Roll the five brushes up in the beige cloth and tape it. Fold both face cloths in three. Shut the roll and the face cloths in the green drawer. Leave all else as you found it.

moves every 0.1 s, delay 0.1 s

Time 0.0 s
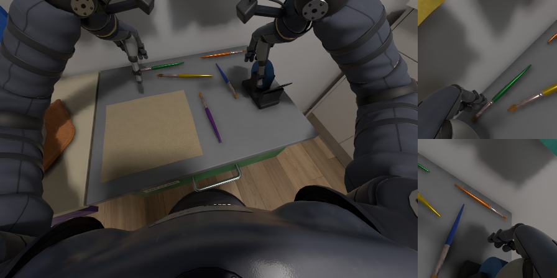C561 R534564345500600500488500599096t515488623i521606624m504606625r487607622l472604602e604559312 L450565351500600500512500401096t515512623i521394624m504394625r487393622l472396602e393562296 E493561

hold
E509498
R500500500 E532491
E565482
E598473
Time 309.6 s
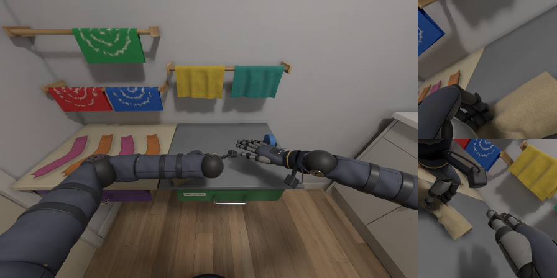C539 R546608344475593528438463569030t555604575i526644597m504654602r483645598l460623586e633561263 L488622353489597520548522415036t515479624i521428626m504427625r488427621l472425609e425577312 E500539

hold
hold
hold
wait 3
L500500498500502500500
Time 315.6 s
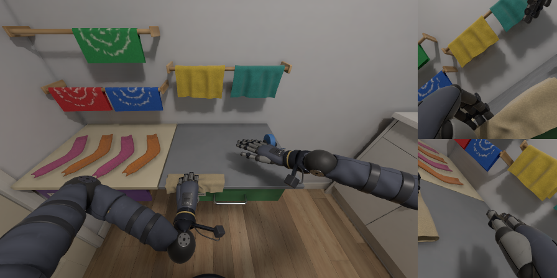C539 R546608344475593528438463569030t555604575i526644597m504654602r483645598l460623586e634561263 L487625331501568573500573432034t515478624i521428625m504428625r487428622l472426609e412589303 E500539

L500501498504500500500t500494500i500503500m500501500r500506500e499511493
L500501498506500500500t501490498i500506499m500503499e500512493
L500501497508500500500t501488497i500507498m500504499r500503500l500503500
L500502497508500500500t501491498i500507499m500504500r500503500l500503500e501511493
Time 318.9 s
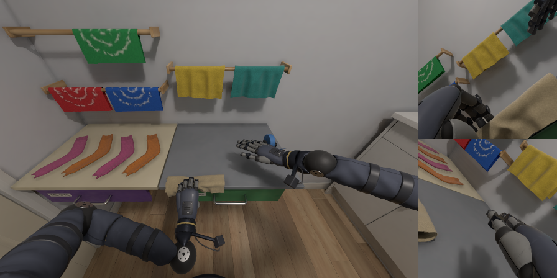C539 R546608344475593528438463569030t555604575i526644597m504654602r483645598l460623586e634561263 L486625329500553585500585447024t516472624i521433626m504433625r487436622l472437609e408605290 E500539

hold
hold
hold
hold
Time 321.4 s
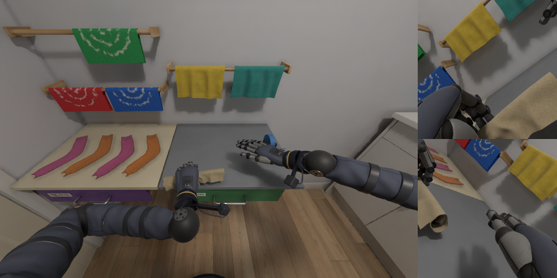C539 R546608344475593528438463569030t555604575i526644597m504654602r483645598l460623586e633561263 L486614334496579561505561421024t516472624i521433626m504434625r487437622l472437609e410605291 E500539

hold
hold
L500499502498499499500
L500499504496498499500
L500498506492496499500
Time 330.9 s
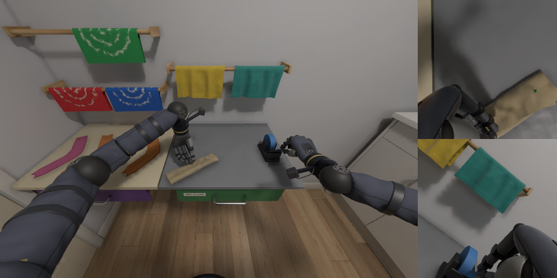C539 R579598357497576565496435576000t515540625i519552626m506544571r490540563l479539556e637562250 L483613356537576447542435437000t514457623i521448626m504449624r488449622l472447609e419577310 E500539

Rm500500497r500500497l500500498
Rm500500497l500500498
Rm500500497r500501497l500500498
Rm500500497l500501498
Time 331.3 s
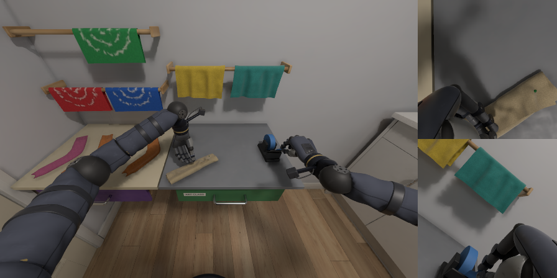C539 R579598357497576565496435576000t515540625i518552626m506544567r490540559l479540553e637562250 L483613356537576447542435437000t514457623i521448626m504449624r488449622l472447609e419577310 E500539

Rm500500497
Rm500501498r499501498l500501499
Rm500501498l500501499
Rm500501499r500501499
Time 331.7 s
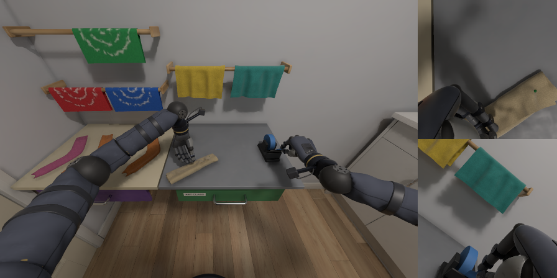C539 R579598357497576565496435576000t515540625i518552626m506545563r490542556l478541551e637562250 L483613356537576447542435437000t514457623i521448626m504449624r488449622l472447609e419577310 E500539

Rr500502499
hold
R500499501499500500500
R500498502497500500500
R500498504493500499500
R500497506491500499500
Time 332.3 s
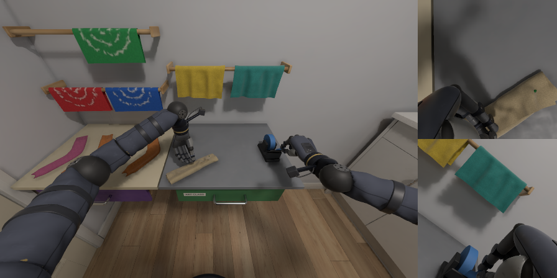C539 R579598357497578563496437578000t515540625i518552626m506545563r490543556l478541551e637562251 L483613356537576447542435437000t514457623i521448626m504449624r488449622l472447609e419577310 E500539

R500497507489500499500
R500497507488500499500e498493512
R499497508488500500500
R500498508488500499500
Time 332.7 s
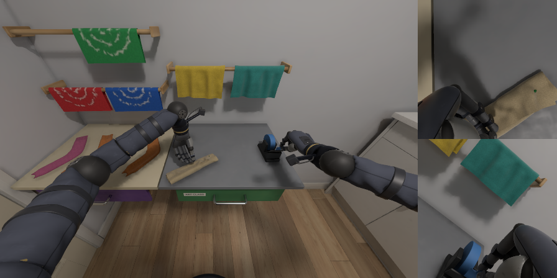C539 R579597360498587549495451587000t515541625i518552626m506545563r490543556l478541551e636560256 L483613356537576447542435437000t514457623i521448626m504449624r488449622l472447609e419577310 E500539

R499499507487500499500
R499499508488500499500
R499499508488500499500
R500499508488500499500
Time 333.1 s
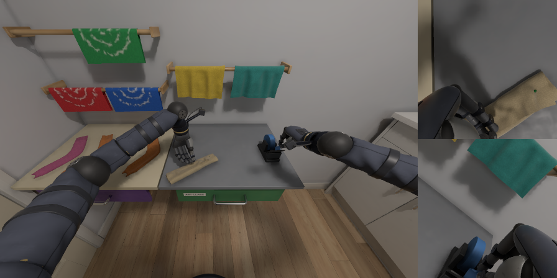C539 R578597363499595532495468595000t514541625i518552626m506545563r490543556l478541551e633559264 L483613356537576447542435437000t514457623i521448626m504449624r488449622l472447609e419577310 E500539

R500499508488501500500
R500500508488501500500
R499500508487500499500
R499501509488500499500
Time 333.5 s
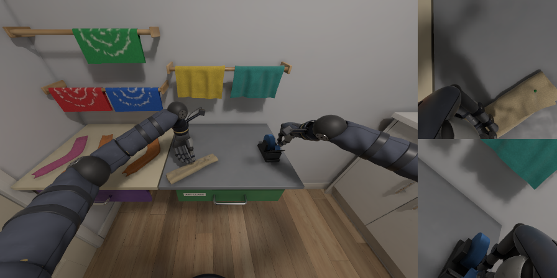C539 R578597366499599514495486599000t514541625i518551626m506545563r490543556l478541551e630557272 L483613356537576447542435437000t514457623i521448626m504449624r488449622l472447609e419577310 E500539

R499500509489500499500
R499500507490500499500
R500500505493500499500
R500500504495500500500
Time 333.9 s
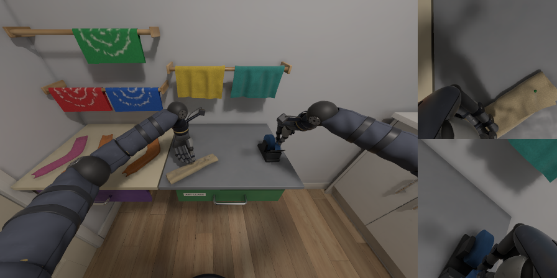C539 R578598368500600498495502600000t514541625i518551626m506545563r490543556l478541551e625556279 L483613356537576447542435437000t514457623i521448626m504449624r488449622l472447609e419577310 E500539

hold
hold
hold
R500499500e500496501
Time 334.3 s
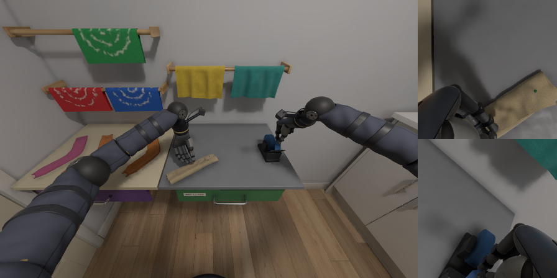C539 R578598369500600494495505600000t514541625i518551626m506545563r490543556l478541551e625556280 L483613356537576447542435437000t514457623i521448626m504449624r488449622l472447609e419577310 E500539

R500499501499500500500
R500498503
R500498504498500499500
R500497504497500499500
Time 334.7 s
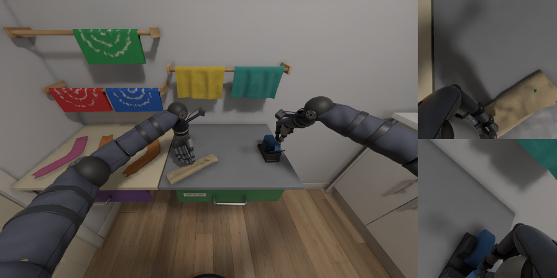C539 R578598370500600493495507600000t514541625i518551626m506545563r490543556l478541551e624555282 L483613356537576447542435437000t514457623i521448626m504449624r488449622l472447609e419577310 E500539

R499496504497500500500
R499496505498500500500
R500497505498500500500
R500496504498500500500
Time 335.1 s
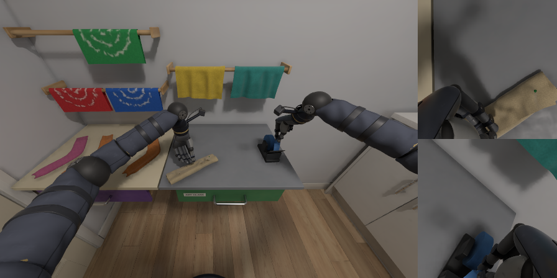C539 R578596372501599489495511599000t514541625i518551626m506545563r490543556l478541551e621554285 L483613356537576447542435437000t514457623i521448626m504449624r488449622l472447609e419577310 E500539

R500495504498500500500
R500494504
R500493504501500500500
R499491503
